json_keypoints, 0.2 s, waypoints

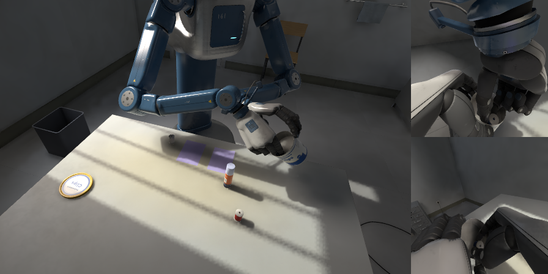R 728 -81 147, 17 66 -73, 97 -26 -1, 10, tips 23 45 175, 22 89 178, 9 64 93, -15 59 84, -31 58 76. L 721 -59 171, 81 10 -57, -50 -37 -78, 93, tips 20 -8 177, 29 -125 178, 6 -119 178, -17 -118 173, -39 -122 155. Camera 1119 -658 717, -64 40 -66, 48 88 6
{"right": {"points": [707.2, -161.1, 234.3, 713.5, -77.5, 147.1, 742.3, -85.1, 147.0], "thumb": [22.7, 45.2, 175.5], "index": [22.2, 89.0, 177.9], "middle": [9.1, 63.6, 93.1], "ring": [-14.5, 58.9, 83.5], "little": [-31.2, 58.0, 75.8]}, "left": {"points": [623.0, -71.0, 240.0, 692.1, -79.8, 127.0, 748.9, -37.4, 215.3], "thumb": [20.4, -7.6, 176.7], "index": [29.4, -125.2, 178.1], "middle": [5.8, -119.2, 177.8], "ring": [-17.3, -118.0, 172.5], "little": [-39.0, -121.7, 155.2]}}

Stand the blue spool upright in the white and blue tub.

{"right": {"points": [706.3, -160.8, 234.1, 707.4, -75.9, 147.0, 746.5, -86.2, 146.8], "thumb": [20.7, 34.3, 176.5], "index": [21.3, 91.6, 178.1], "middle": [9.1, 61.7, 99.0], "ring": [-13.9, 55.3, 88.6], "little": [-30.5, 57.0, 79.7]}, "left": {"points": [622.1, -71.4, 240.7, 696.7, -76.6, 134.8, 744.7, -40.3, 212.4], "thumb": [22.4, -38.4, 174.7], "index": [29.1, -106.8, 177.3], "middle": [6.1, -115.9, 177.4], "ring": [-17.3, -117.0, 172.5], "little": [-39.0, -122.2, 155.2]}}
